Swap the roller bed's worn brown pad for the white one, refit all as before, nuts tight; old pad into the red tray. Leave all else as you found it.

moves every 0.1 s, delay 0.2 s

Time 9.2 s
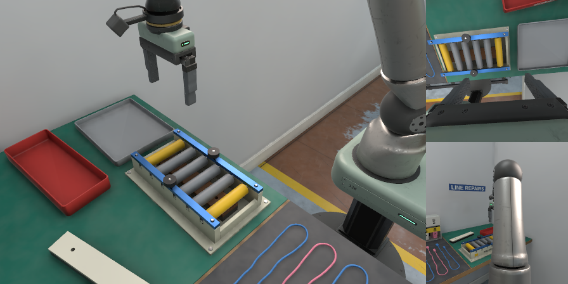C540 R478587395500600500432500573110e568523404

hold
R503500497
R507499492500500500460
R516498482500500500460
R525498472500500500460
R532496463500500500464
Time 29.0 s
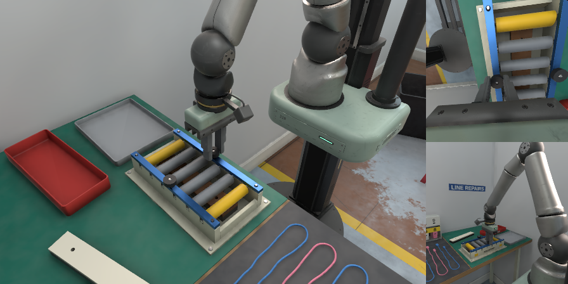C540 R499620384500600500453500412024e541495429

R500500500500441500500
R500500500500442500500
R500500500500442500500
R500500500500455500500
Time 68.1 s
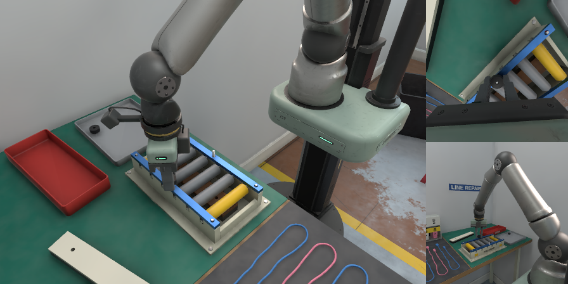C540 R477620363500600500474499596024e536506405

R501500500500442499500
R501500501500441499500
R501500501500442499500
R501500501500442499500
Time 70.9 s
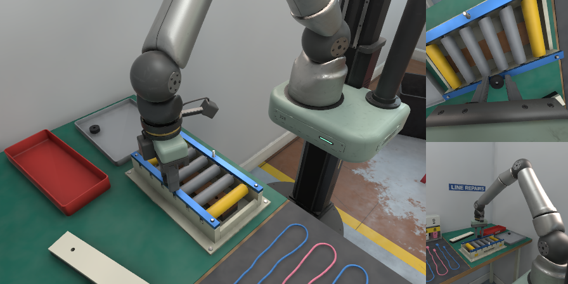C540 R478620364500600500523500403032e520507423

R500500500500558500500
R500500500500558500500
R500500500500558500500
R500500500500558500500
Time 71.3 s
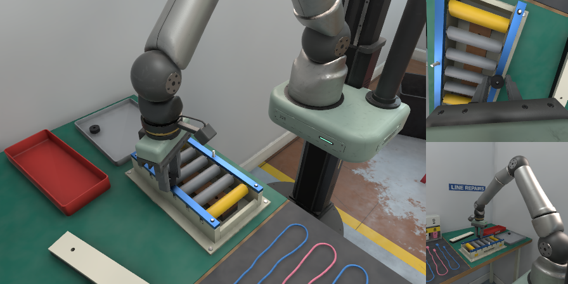C540 R478620364500600499438499421032e525506417

R500500500500558500500
R500500500500558499500
R500500500500558499500
R500500500501558500500
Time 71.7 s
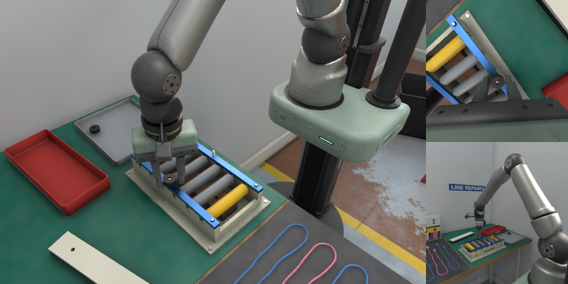C540 R478620364500600500400500499032e530506412

R500500500501558500500
R500500500500558500500
R500500500500558500500
R500500500500558500500
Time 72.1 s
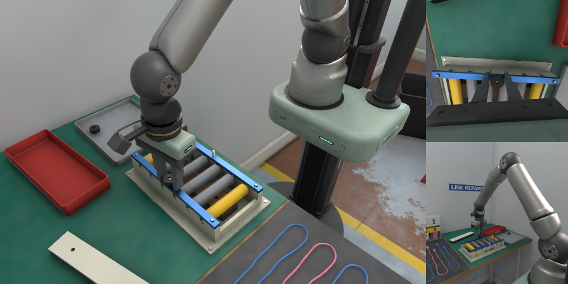C540 R478620364500600500446500584032e535506407

R500500500500558500500
R500500500500558500500
R500500500500558500500
R500500500500558500500e515505484
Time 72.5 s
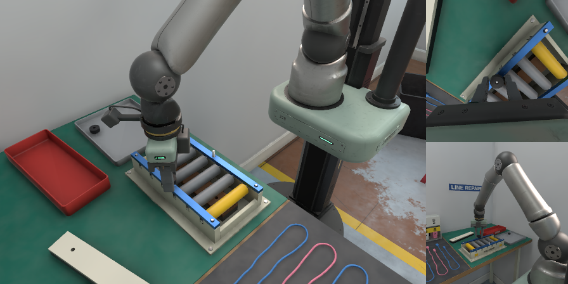C540 R478620364500600500532500595032e540507402

R501500500500558500500
R500501499500558500500
R499500500500558500500
R500500500500558500500
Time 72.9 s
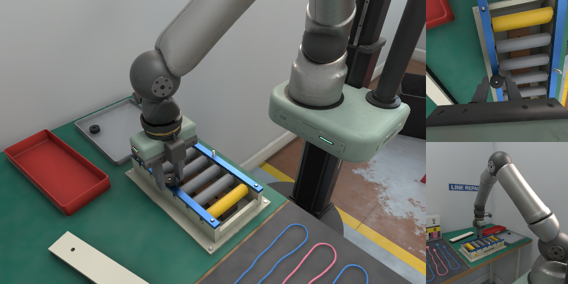C540 R478620363500600500590500544032e546510395

R500500500500558500500
R500501501501558500500
R500500500501547500500
R501500499500523500500
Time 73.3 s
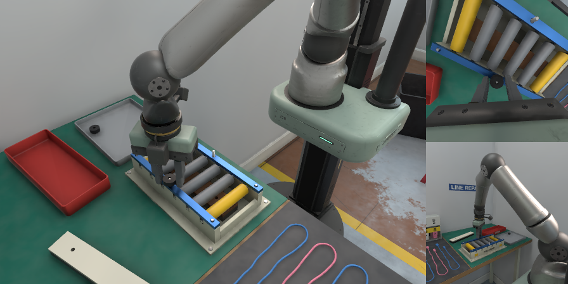C540 R478620364500600500585500447032e551514388

R500500500500506500468
hold
hold
hold
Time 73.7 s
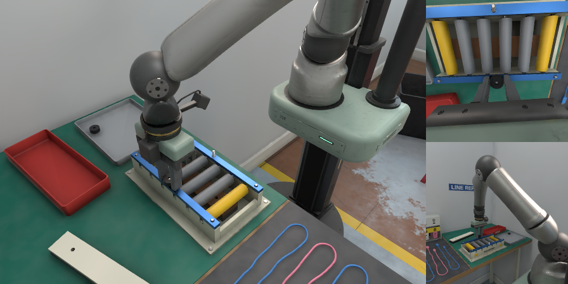C540 R478620364500600500572500431024e552515386

R500500500500488500500
R500500500500465500500
R500500500500448500500
R500500500500443500500
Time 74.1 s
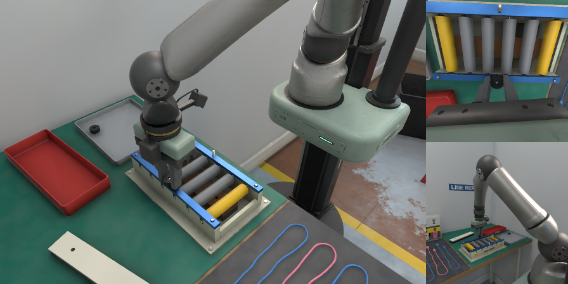C540 R478620364500600500587500451024e551514388

R500500500500442500500
R500500500500442500500
R501500500500442500500
R501500500500442500500
